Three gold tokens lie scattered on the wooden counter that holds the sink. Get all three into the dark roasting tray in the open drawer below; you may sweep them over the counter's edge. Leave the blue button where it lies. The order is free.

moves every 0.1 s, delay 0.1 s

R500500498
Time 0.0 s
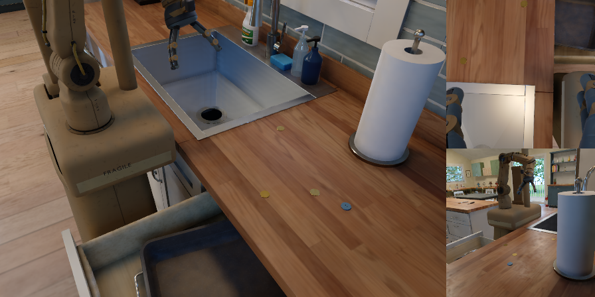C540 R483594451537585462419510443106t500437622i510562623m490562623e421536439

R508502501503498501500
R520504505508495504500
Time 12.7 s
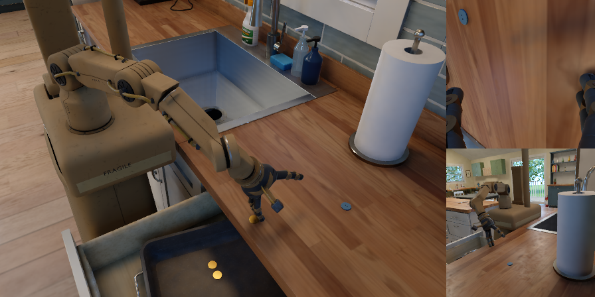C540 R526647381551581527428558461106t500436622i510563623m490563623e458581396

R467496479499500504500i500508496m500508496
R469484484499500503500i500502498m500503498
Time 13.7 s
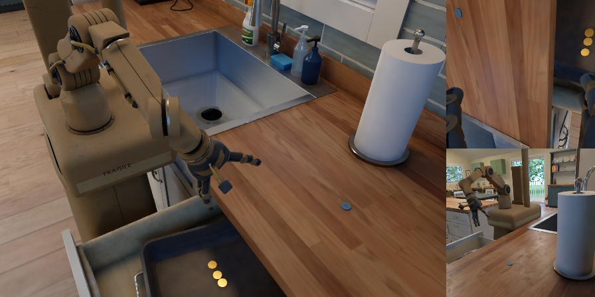C540 R503623372546586524425552459106t500436622i510563623m490563623e444558398

hold
hold
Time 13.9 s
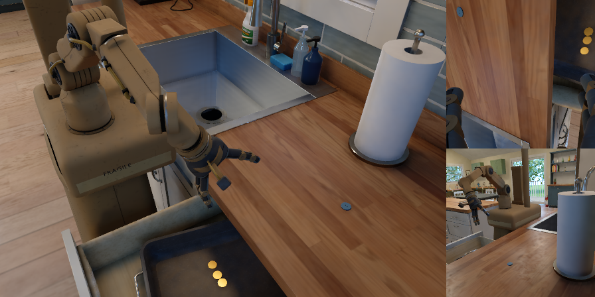C540 R503623372545586524425552459106t500436622i510563623m490563623e444558397

hold
hold
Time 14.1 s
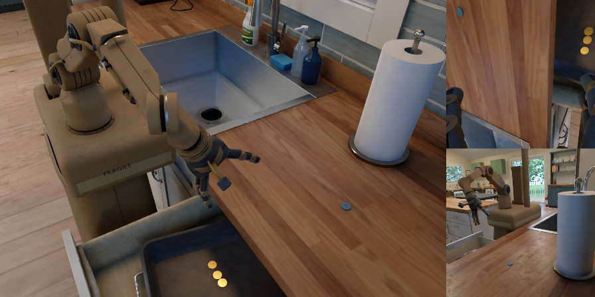C540 R503623372545586524425552459106t500436622i510563623m490563623e444558397

hold
hold
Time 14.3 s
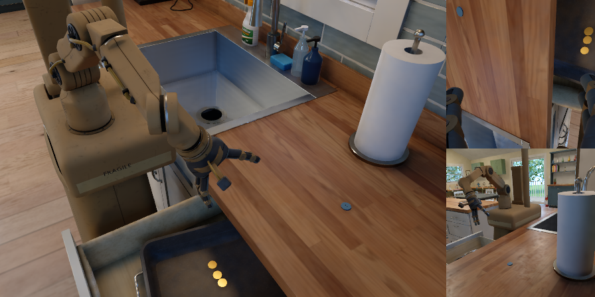C540 R503623372545586524425552459106t500436622i510563623m490563623e444558397

hold
hold
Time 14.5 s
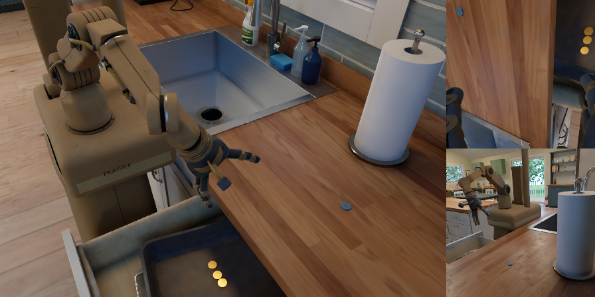C540 R503623372545586524425552459106t500436622i510563623m490563623e444559397

hold
hold
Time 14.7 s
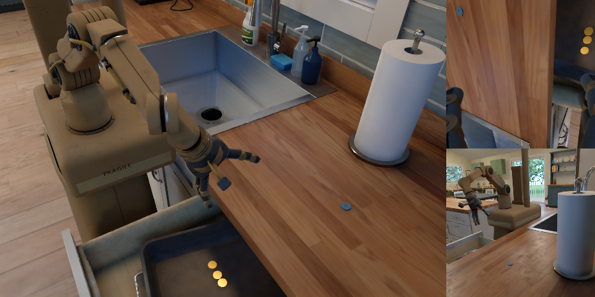C540 R503623372545586524425552459106t500436622i510563623m490563623e444559397

done
